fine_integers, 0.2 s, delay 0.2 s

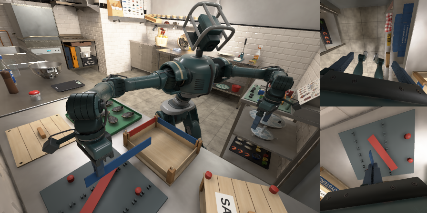R 332 -688 154, 10 -1 -99, -96 -25 -10, 3. L 463 36 153, 0 0 -100, 0 -100 0, 110. Base. Camera 636 -716 543, -69 52 -51, 56 82 8
33241,-68796,15446,-24416,18886,-1402,268,46311,3590,15291,-31413,-17,4,11000,0,0,0

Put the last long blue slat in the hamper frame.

36069,-62304,15509,-28852,11377,-988,0,46293,3598,15304,-31417,-17,0,11000,12,-3,3
